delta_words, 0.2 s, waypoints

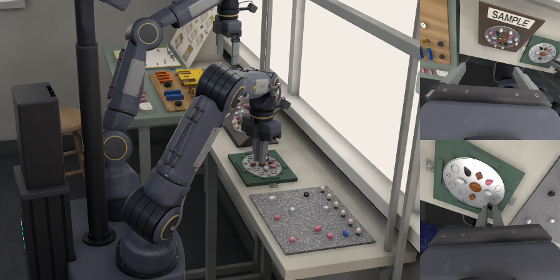R 147 800 1659, 0 100 -1, 68 0 -74, 11. L 59 598 1989, 0 100 0, 37 0 -93, 110. Base. Camera 857, 0 41 91, 100 -1 0

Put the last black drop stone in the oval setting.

R left 9 down 11 away 15 ccw 7 close 11 L right 0 B500500500
